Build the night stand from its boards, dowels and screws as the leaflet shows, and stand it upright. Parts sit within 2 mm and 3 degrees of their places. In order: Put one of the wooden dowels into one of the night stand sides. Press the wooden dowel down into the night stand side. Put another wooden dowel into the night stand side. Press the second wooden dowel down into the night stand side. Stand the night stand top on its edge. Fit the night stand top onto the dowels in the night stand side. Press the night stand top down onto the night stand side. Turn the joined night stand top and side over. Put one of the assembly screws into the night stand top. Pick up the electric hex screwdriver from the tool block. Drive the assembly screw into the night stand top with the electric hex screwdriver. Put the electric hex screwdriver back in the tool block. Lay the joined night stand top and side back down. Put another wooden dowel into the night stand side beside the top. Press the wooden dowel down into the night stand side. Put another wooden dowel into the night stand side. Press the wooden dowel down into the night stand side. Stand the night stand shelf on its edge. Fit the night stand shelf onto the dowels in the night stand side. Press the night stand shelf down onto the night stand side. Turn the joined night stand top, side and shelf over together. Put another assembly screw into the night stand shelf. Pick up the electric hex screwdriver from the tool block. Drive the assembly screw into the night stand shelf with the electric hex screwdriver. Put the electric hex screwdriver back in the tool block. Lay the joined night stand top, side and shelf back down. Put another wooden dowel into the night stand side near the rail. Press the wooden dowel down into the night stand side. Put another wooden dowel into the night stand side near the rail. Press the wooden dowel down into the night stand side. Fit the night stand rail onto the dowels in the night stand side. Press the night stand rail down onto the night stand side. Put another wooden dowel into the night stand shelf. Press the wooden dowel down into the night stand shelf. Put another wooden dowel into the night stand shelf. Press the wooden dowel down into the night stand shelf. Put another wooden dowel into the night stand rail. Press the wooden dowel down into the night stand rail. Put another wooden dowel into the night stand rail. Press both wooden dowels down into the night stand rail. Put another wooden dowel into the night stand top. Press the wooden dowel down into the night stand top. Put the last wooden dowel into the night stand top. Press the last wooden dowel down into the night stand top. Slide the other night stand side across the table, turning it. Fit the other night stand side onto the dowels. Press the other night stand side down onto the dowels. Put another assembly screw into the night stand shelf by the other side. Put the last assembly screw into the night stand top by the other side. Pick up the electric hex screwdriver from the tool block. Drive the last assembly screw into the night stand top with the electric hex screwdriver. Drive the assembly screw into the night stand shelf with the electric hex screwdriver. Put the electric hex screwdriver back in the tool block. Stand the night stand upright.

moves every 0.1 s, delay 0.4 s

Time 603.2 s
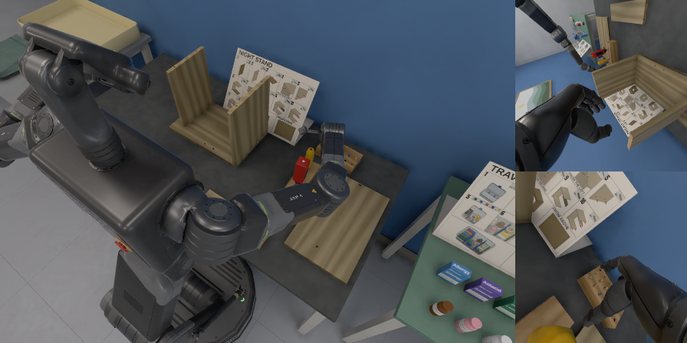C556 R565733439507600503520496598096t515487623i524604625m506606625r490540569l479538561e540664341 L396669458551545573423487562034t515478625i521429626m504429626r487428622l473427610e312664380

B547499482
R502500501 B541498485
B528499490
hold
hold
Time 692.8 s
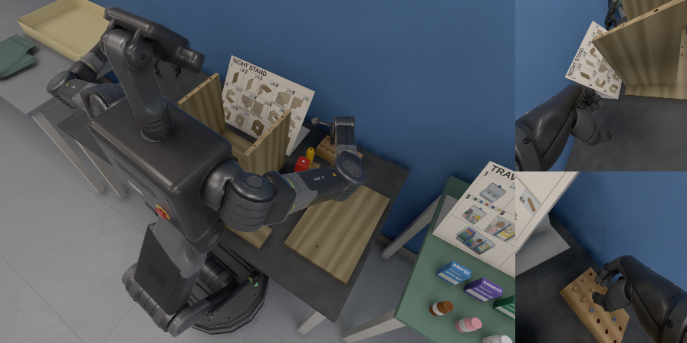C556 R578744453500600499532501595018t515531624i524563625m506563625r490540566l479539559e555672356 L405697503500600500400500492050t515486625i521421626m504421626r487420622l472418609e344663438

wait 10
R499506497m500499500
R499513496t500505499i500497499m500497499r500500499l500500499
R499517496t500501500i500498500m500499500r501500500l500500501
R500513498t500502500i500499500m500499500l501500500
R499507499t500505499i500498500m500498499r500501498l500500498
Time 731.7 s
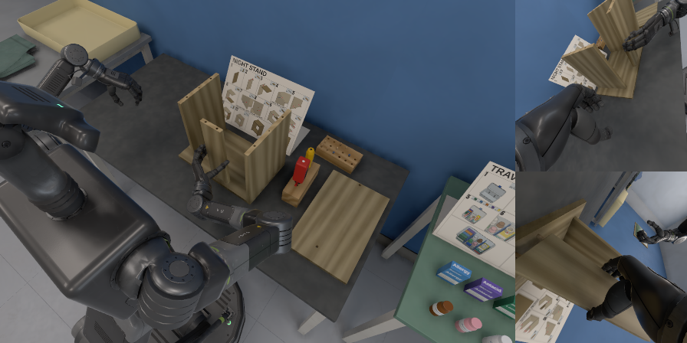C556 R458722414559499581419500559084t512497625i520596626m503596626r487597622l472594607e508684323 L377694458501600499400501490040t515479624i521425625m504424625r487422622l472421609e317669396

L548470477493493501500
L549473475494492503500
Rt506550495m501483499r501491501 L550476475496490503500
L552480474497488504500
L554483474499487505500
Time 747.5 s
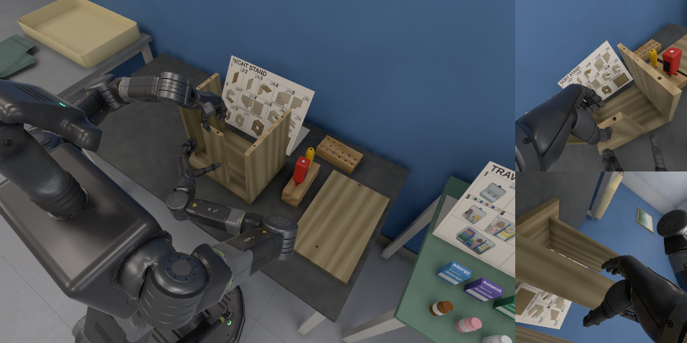C556 R453701402566515573427492568096t515487623i521605624m504607625r488606622l472604602e510684321 L463675415502600496440498420045t515483624i521423626m504424625r487423622l472421609e380656427

R522441494496509510500e504476513 L500478521494501497500
R525442494495509511500e504475513 L499479521493501497500
R527444492495509511500e504474512 L499480522492501497500
R529445491495509511500e506471510 L499481523492501497500
R533448488496510511500e514459504 L499481524492500497500
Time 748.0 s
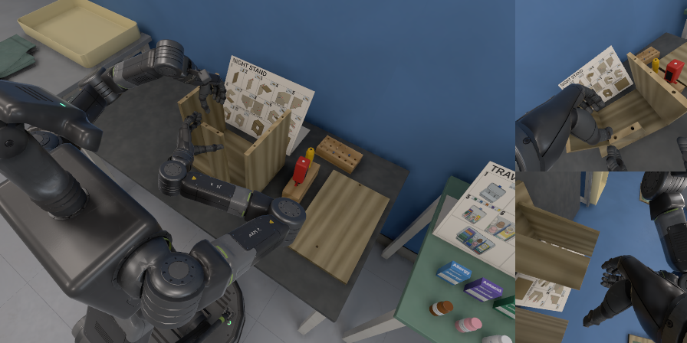C556 R460672401571532563438487577096t515487623i521605624m504607625r488606622l472604602e513674327 L463664425505599486438492422045t515483624i521423626m504424625r487423622l472421609e377652428

R536451486496511512500e522449497 L499482524492500496500
R540454483496511513500e523453490 L499484524492501496500
R543459480495511514500e524455481 L499485523491501496500
R545466475495512514500e530458469 L499487522491501496500
R548471471495513514500e533455457 L499488522491500495500
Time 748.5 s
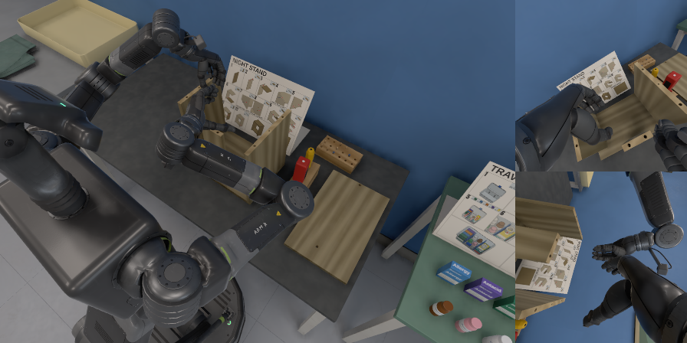C556 R473647397571550549453483586096t515487623i521605624m504607625r488606622l472604602e517660332 L462655436509596473437485424045t515483624i521423626m504424625r487423622l472421609e376648429

R549481468496513515500e532463447 L499489521492500495500
R550489466496513515500e530472440 L499489520492500495500
R549499463496512515500e523490442 L500491519491500495500
R547505461497512514500e518506446 L500491517491500495500
R545513461497511514500e514515446 L501491517492500495500
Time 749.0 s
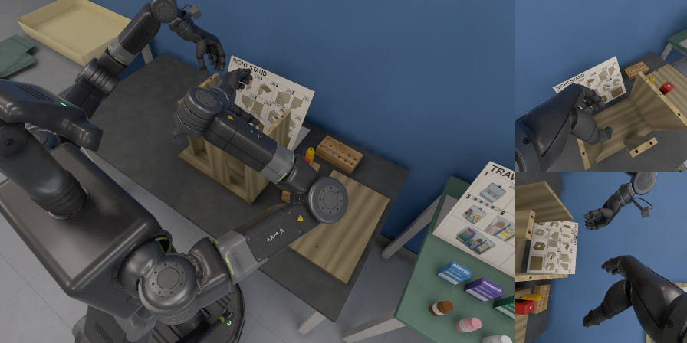C556 R494629386566569531474482595096t515487623i521605624m504607625r488606622l472604602e530637320 L462649447515590459434478428045t515483624i521423626m504424625r487423622l472421609e378646429

R543520461497511514500e510520446 L501493516492500495500
R540523462498511513500e507521443 L500492516492500494500
R538527462498511513500 L500493515492500494500
R537531463498510513500 L500493515492500493500
R537533464498510513500 L500494514493499493500
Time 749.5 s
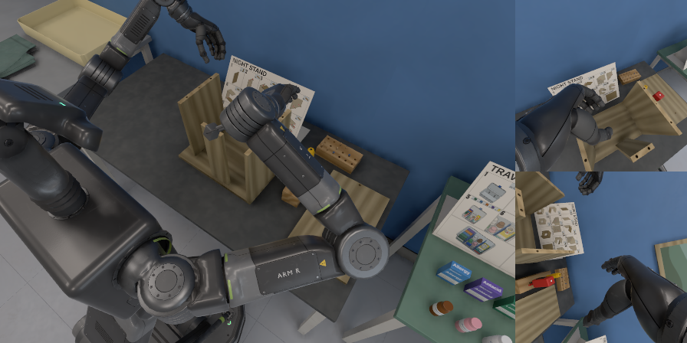C556 R516630368552584515498484599096t515487623i521605624m504607625r488606622l472604602e541634293 L463644456522581446432473432045t515483624i521423626m504424625r487423622l472421609e381643429

R536536467498510513500 L500498513493499493500
R535537469499510513500 L499501513494499492500
R535540471499511514500 L498508513494499492500
R535540474500511514500 L496512513496499493500
R533537481500510514500 L496515511497499495500
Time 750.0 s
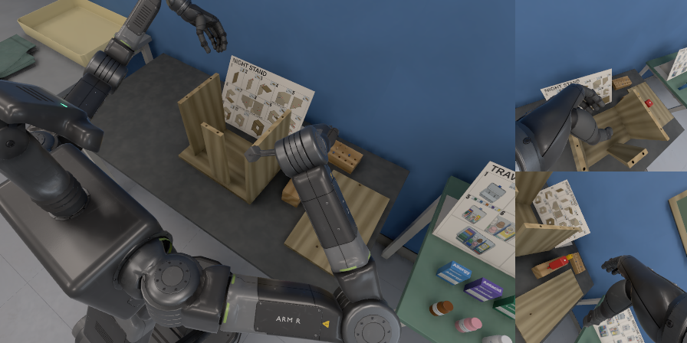C556 R534644350533594505518489598096t515487623i521605624m504607625r488606622l472604602e541643264 L464641464530570435429471436045t515483624i521423626m504424625r487423622l472421609e386639429

R529530488500509512500 L496515509498500496500
R522522494500507510500 L496513506498500497500
R515514498500505507500 L497509504
R508507499500503504500 L497504502500499499500
hold
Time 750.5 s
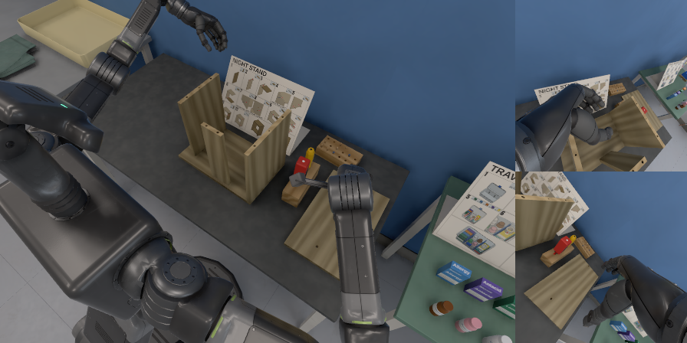C556 R551663337511599500537496593096t515487623i521605624m504607625r488606622l472604602e534643241 L463645470538561430427474437045t515483624i521423626m504424625r487423622l472421609e388641429

L498499499
hold
hold
hold
hold
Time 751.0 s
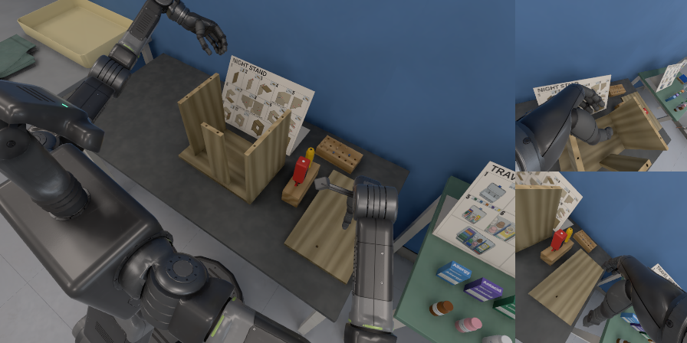C556 R558671336499600499544501590096t515487623i521605624m504607625r488606622l472604602e533644240 L463649472540558429426475437045t515483624i521423626m504424625r487423622l472421609e387643429

R498498501 L498499500
hold
R498498501
hold
hold
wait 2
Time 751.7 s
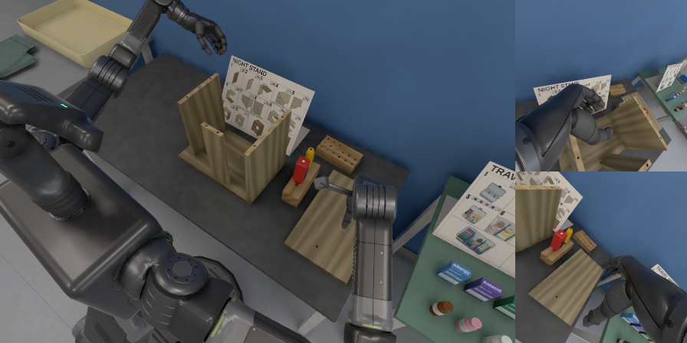C556 R557670336499600499544501590096t515487623i521605624m504607625r488606622l472604602e533644240 L462649472540558429426475437045t515483624i521423626m504424625r487423622l472421609e387643429

hold
Ri501501500r500497501
Ri502501500m501500500r499477499l501488505
Ri502500500m502500500r501442481l504457504
Ri502499500r502441455l507438480
Ri501500500r502463450l505451456
Rm501500500r501490469l502481458
Rl500499476
Rr500500498
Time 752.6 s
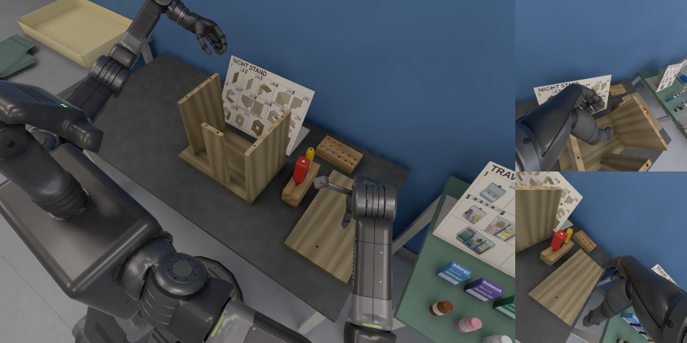C556 R557670336499600499544501590096t515487623i522606624m505607625r488576619l473586609e533644241 L462649472540558429426475437045t515483624i521423626m504424625r487423622l472421609e387643429

Rr500501495l501500497
Rr500500498
Rr500500498 B501498506
Rr500500498 B503494518
Rr500500498 B506490533
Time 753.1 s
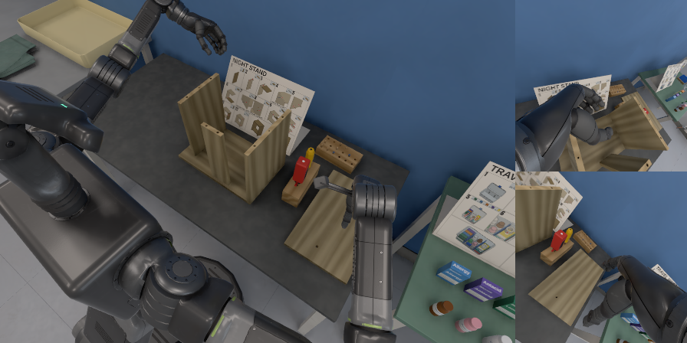C556 R557670336500600499544501590096t515488623i523606624m506607625r490540571l478539561e533644241 L462649472540558429426475437045t515483624i521423626m504424625r487423622l472421609e387643429

B509486546
B511483556
B513480566
B514478573
B514477576
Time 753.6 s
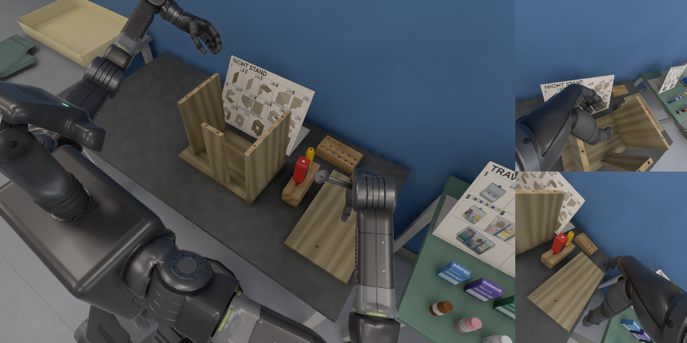C556 R558670343500600500539501592096t515488623i523606624m506607625r490540566l479539560e539644246 L456649474544558432430475434045t515483624i521423626m504424625r487423622l472421609e384643427

B514477576
B514478573
B514479570
B512482562
B510485552
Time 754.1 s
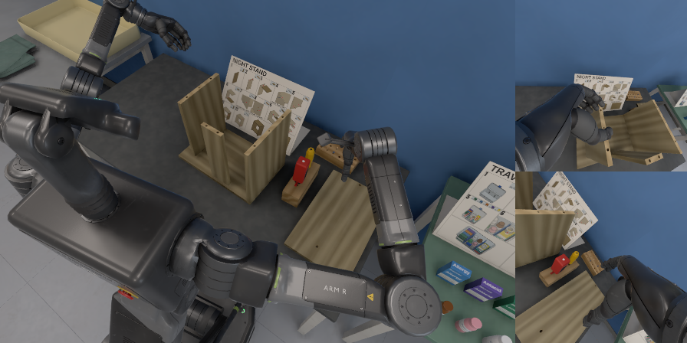C556 R559670375500600499516501599096t515488623i523606624m506607625r490540566l479539560e563644277 L429649478559558444448475419045t515483624i521423626m504424625r487423622l472421609e369643415

B507488539
B505492526
B502497512
hold
hold
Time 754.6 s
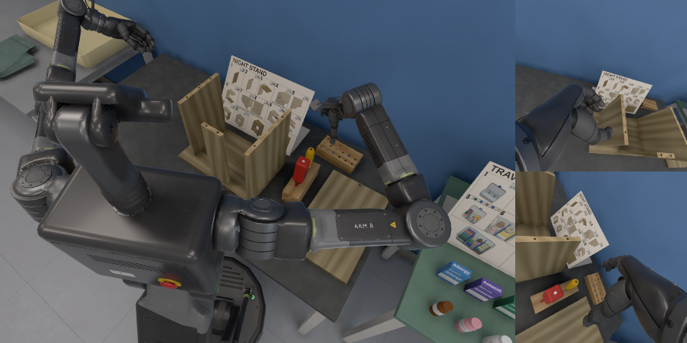C556 R552671407500600499492501600096t515488623i523606624m506607625r490540566l479539560e579644312 L401649476570558460468475409045t515483624i521423626m504424625r487423622l472421609e358643400

hold
hold
hold
R500499499
R499499499 L499500499
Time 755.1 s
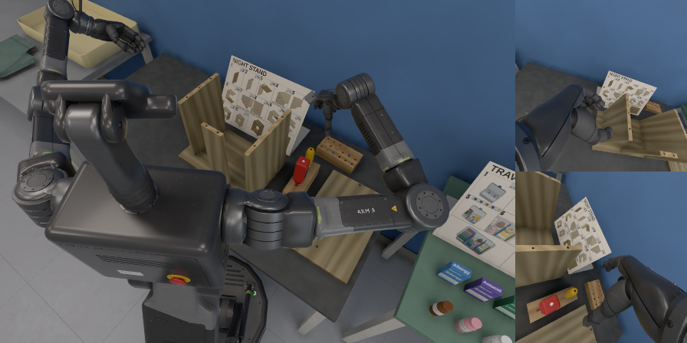C556 R549670412500600499488501599096t515488623i523606624m506607625r490540566l479539560e581644319 L395649474572558463473475407045t515483624i521423626m504424625r487423622l472421609e355643397

R499504499e500509501 L499505498e504509502
R499513499e499520502 L499514499e507521504
R499524499e499529503 L500524499e509532505
R500528499e500530502 L500528500e507534504
R500525499e500528502 L500525499e505532504
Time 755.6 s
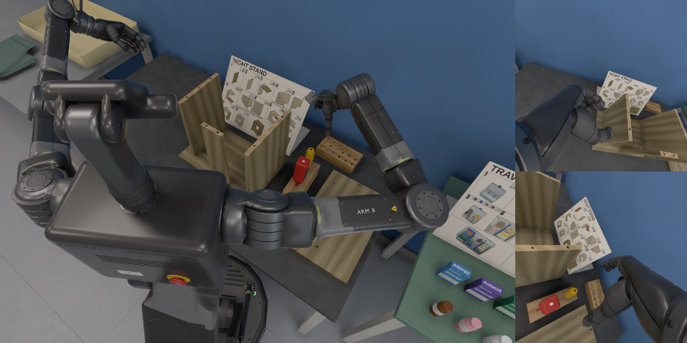C556 R549670412500600499488501599096t515488623i523606624m506607625r490540566l479539560e581644319 L395649474572558463473475407045t515483624i521423626m504424625r487423622l472421609e356643397

R499523499e500526502 L499523499e504530504
R499519499e500525503 L499519498e505528505
R499516499e500524503 L499516498e505526505
R499510498e500522504 L499509498e505522506
R499503498e500514504 Le504512505
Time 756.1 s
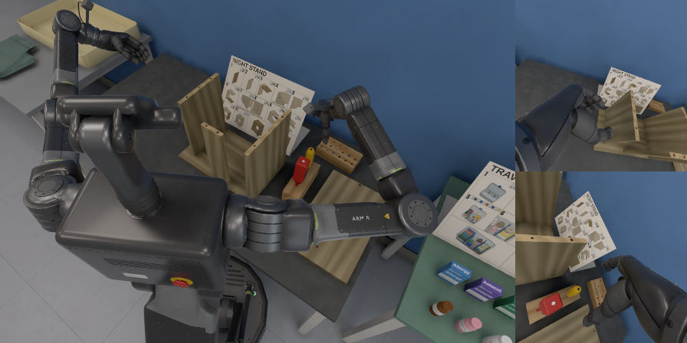C556 R549681413500600499488501599096t515488623i523606624m506607625r490540566l479539560e581656320 L395660475572558463473475407045t515483624i521423626m504424625r487423622l472421609e359657398

hold
hold
hold
hold
hold
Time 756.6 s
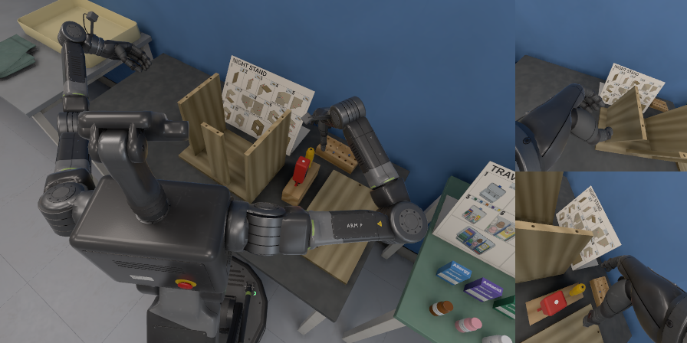C556 R549688412500600499488501599096t515488623i523606624m506607625r490540566l479539560e581666321 L395667474572558463473475407045t515483624i521423626m504424625r487423622l472421609e361668401

hold
hold
hold
hold
hold
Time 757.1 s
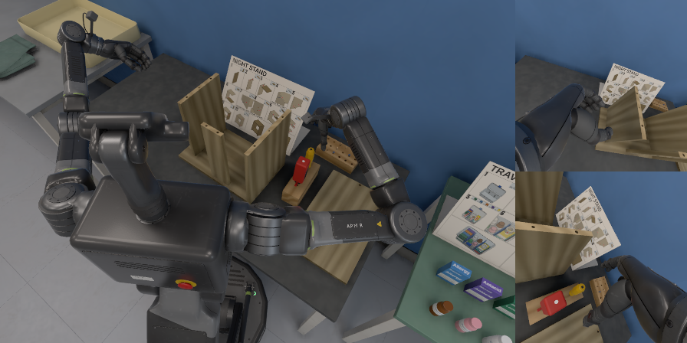C556 R549688412500600499488501599096t515488623i523606624m506607625r490540566l479539560e581666321 L395666474572558463473475407045t515483624i521423626m504424625r487423622l472421609e361668401

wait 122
R504510503501500498500t500508501i500494501m500497500
R510522508502499497500t500513501i500488501m500492500
R521534514503498496500t500516501i500485501m500488500
R530539519503498496500t499514500i500487500m500488500
R531545522502498497500t499514500i500487500m500488500
R526549525501498499500t500513500i500488500m500488500
R519550529500497500500t500513500i500488500m500488500
R515549534499497501500t500511500i500488500m500488500
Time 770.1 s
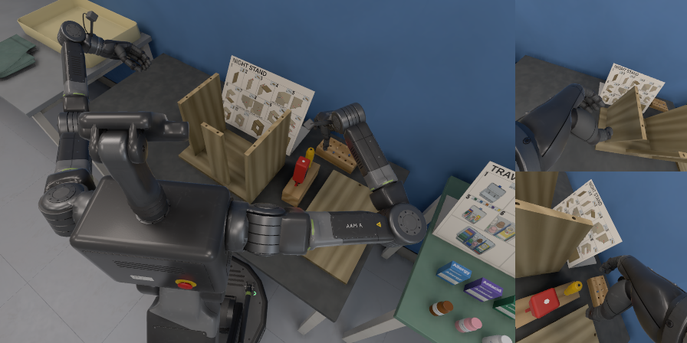C556 R554697416504600502486499599077t516502624i523592625m506597625r490540566l479539560e581667320 L395666474572558463473475407045t515483624i521423626m504424625r487423622l472421609e361668401

R511546539499497502500t500509500i500488500m500488500
R511543543499498502500t500508500i500489500m500488500
R511540546500497501500t500508500i500495500m500488500
R511537547500497501500t500502500i500497500m500495500
R509532543t500503500m500495500
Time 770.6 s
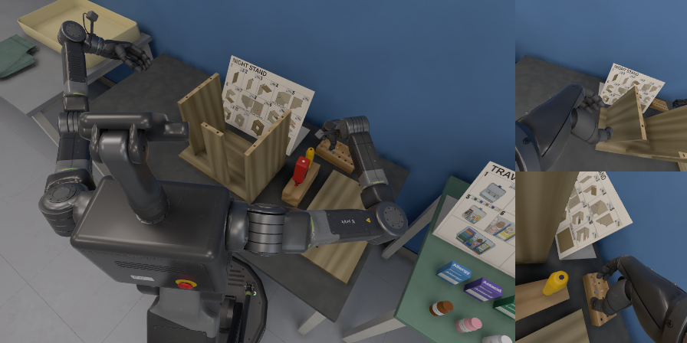C556 R566721430504600501482500598038t515521624i523572625m506577625r490540566l479539560e577679327 L395666474572558463473475407045t515483624i521423626m504424625r487423622l472421609e361668401

R507526538500498501500t501507498i500495499m500496499r500501499l500500499
R505517528t500501500i500499500m500498500r500501500
R503510519t501505499i500497499m500497499r500500499
R501504510t501513496i499493498m500493497r500500497l500500498
Rt500498501i500501501m500501501r500500501l500500501
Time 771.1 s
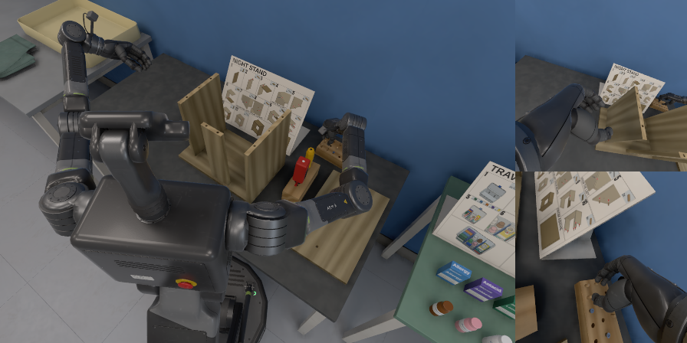C556 R571740451500600499478501598020t515529624i523564625m506564625r490540566l479539560e564690350 L395666475572558463473475407045t515483624i521423626m504424625r487423622l472421609e361668401

Ri501504501m500503501r500500501
hold
R500498499
hold
hold
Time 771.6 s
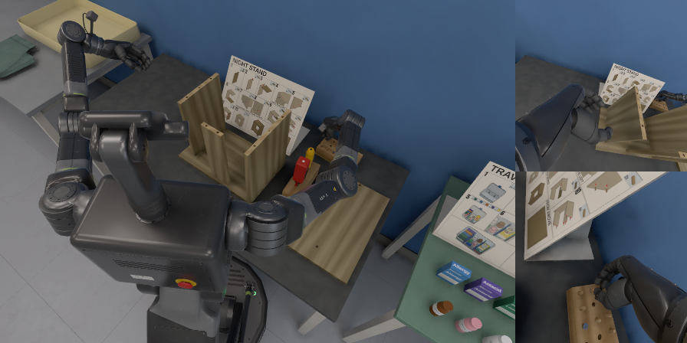C556 R573744458500600499477501597009t516536623i523560625m506560624r490540565l478539559e556689363 L395666474572558463473475407045t515483624i521423626m504424625r487423622l472421609e361668401

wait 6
R499505498t500502500i500498500m500499500
R499512497t500506499i499498500l501500499
R499515497t500502500l501500500
R500512499501499500500
R500507499
R499502499t500499500i501500500
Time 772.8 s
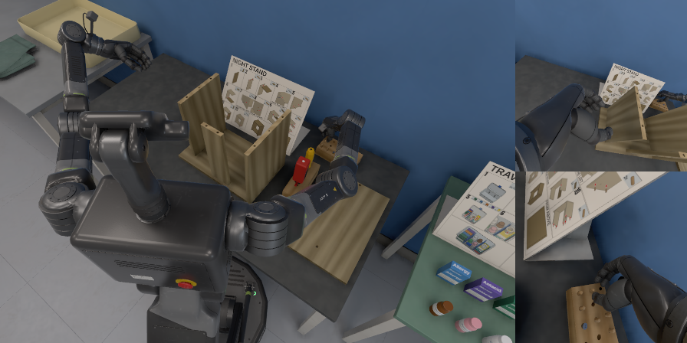C556 R573745458500600500477500597017t515530625i524563625m506563625r490540566l478539560e556689363 L395666474572558463473475407045t515483624i521423626m504424625r487423622l472421609e361668401

hold
hold
hold
Rt500505500i500495500m500496500
hold
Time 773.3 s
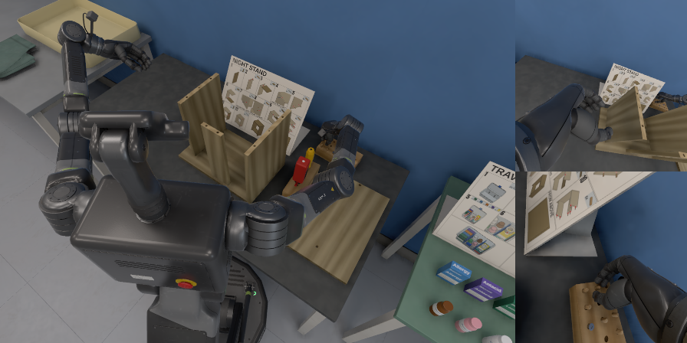C556 R573750458500600500476500597014t515533624i524561625m506562625r490540566l479539560e554690363 L395666475572558463473475407045t515483624i521423626m504424625r487423622l472421609e361668401

Rt500505500i500495500m500496500
Rt500502500i499499500m500499500
Rt500506498i499497499m500498499r500500498l500500498
Rt500501500i500499500m500501500r500500501l500500499
Rt500504499i500498500m500498500r500500499
Rt500505498i499497499m500497499r500500497l500500498
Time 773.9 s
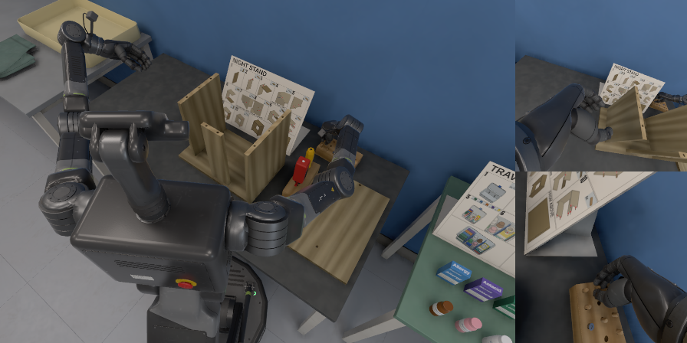C556 R573750458500600500476500597005t515537624i524556625m506558625r490540566l479539560e554690363 L395666474572558463473475407045t515483624i521423626m504424625r487423622l472421609e361668401

Ri499497499r500500497
Rr500500497l501500497
Rr500500497l501501498
Rl501501498
Rr500500497l500500498
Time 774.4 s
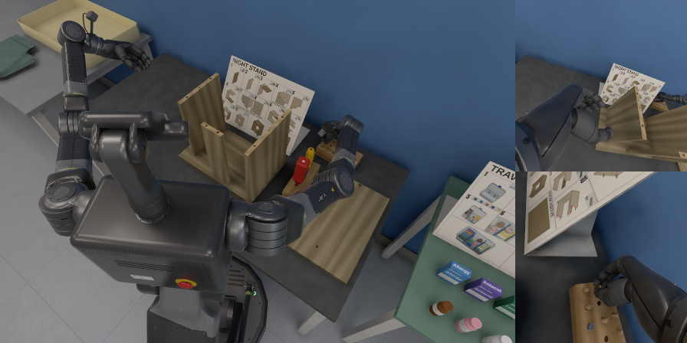C556 R573750458500600500476500597000t515541623i523554625m506557625r490540564l479539558e554690363 L395666474572558463473475407045t515483624i521423626m504424625r487423622l472421609e361668401

Rr500501498l500500498
hold
hold
Rr500501499l500501499
hold
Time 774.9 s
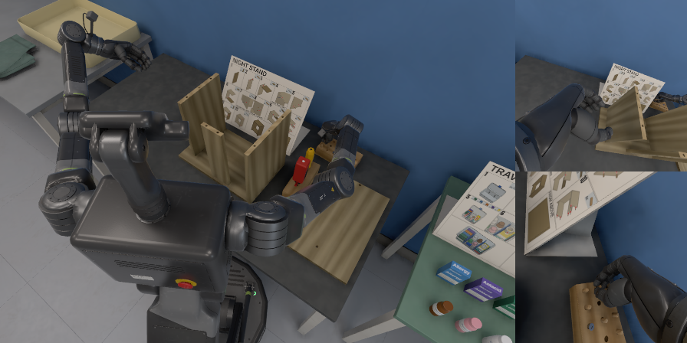C556 R573750458500600500476500597000t515541623i523554625m506556624r490540560l479540554e554690363 L395666474572558463473475407045t515483624i521423626m504424625r487423622l472421609e361668401

hold
R499493499
R499487499
R500477499
R499469498
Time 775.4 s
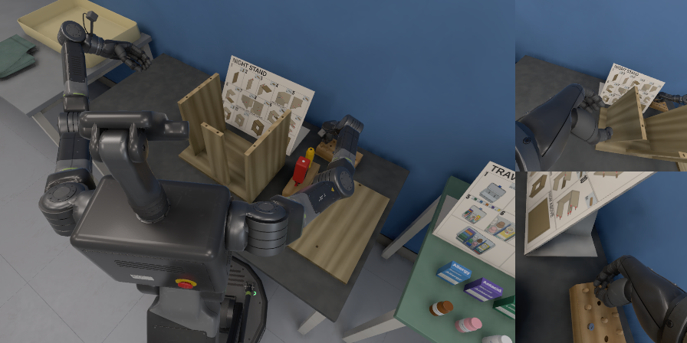C556 R573750458500600500476500597000t515541623i523554625m506556624r490541558l478541552e554690363 L395666474572558463473475407045t515483624i521423626m504424625r487423622l472421609e361668401

R494461497r499501499
R485457494
R472456492e515492485
R460458491500499501500e513493487
R452461493
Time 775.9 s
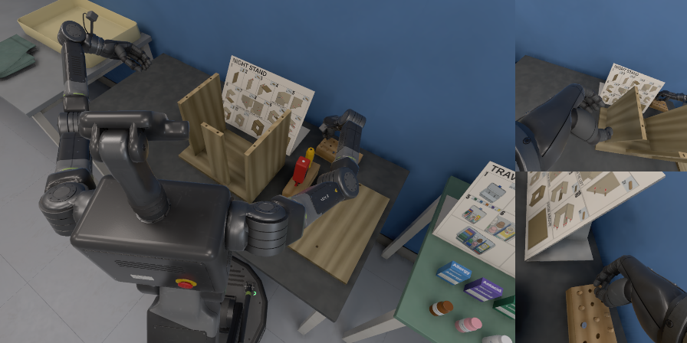C556 R573741458500600500476500597000t515541623i523554625m506556624r490542558l478541552e556689361 L395666474572558463473475407045t515483624i521423626m504424625r487423622l472421609e361668401

R449463496500499501500
R446463500500499501500
R445465502500498501500
R445467504
R445468505500498500500
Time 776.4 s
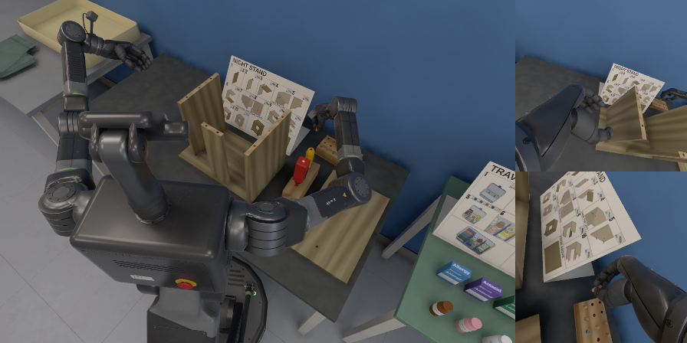C556 R557722455500600501475499597000t515541623i523554625m506556624r490542557l478541552e563686355 L395666474572558463473475407045t515483624i521423626m504424625r487423622l472421609e361668401

R445469506500498500500
R445469507500498501500
R445469507500498501500
R446470508500498500500
R446470508500498500500
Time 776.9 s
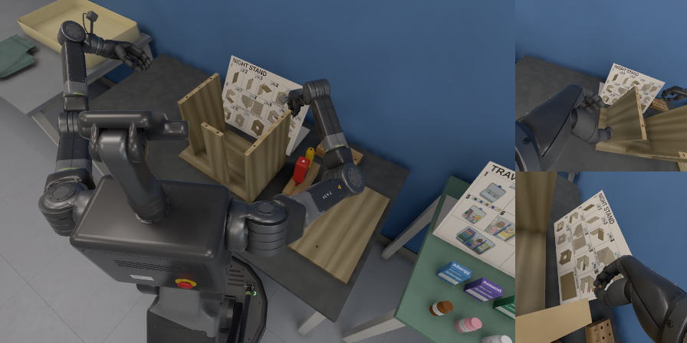C556 R530706457499600501473499596000t515541623i523554625m506556624r490542557l478541552e559684362 L395666474572558463473475407045t515483624i521423626m504424625r487423622l472421609e361668401

R445469509500497500500
R445469509500497500500e467479528
R445470510500497500500
R446471511500498500500
R446472512500497500500
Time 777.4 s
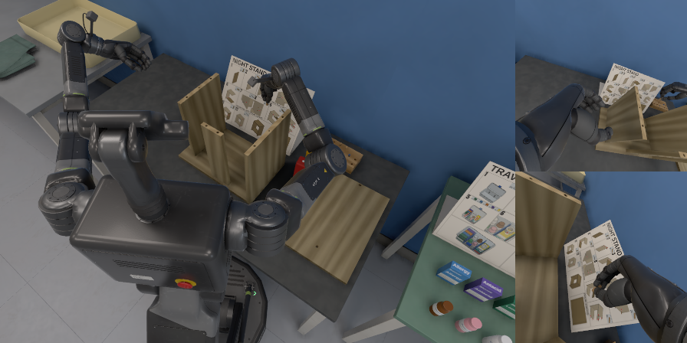C556 R504692462499600501470499595000t515541623i523554625m506556624r490542557l478541552e547679375 L395666475572558463473475407045t515483624i521423626m504424625r487423622l472421609e361668401

R446473515501497500500
R446476517501496499500 L501498498
R449481519
R454486520500497500500
R462493520500497500500
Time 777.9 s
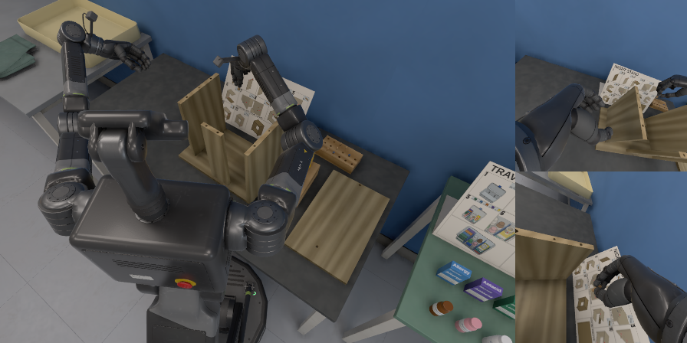C556 R478679468499600500465500594000t515541623i523554625m506556624r490542557l478541552e530668388 L395667475572558463473475407045t515483624i521423626m504424625r487423622l472421609e361668401

R472499517e463477502
R485505510501499500500e481487500
R496507504e496495500
Re501501500
hold
